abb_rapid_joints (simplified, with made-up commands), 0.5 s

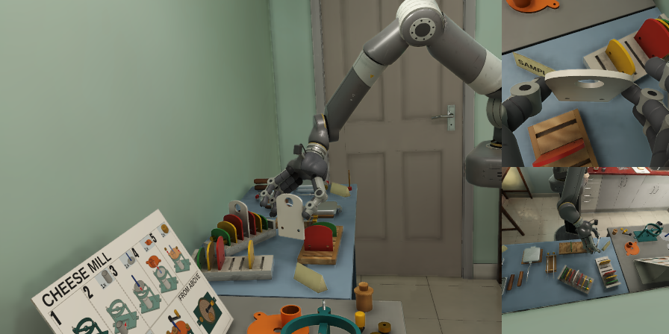R joints -55 46 -41 109 78 73 -64, 559 395 1003, 7 71 -70, 100 -7 3, 78, tips 0 -50 175, 30 73 178, 0 52 178, -30 73 178. Torso joints 839. Base. Camera -89 1503 1395, 56 -80 -20, -83 -56 -8
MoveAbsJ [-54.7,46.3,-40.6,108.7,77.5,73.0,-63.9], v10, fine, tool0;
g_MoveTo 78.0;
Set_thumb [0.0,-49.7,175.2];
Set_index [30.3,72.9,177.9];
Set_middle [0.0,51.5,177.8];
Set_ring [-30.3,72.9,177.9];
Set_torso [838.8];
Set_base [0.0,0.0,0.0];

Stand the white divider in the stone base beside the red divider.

MoveAbsJ [-67.6,46.6,-47.3,108.5,96.8,54.3,-42.6], v150, fine, tool0;
g_MoveTo 63.1;
Set_thumb [0.0,-45.5,174.9];
Set_index [30.3,72.6,178.0];
Set_middle [0.0,46.2,177.5];
Set_ring [-30.3,72.6,178.0];
Set_base [-0.1,0.0,0.0];
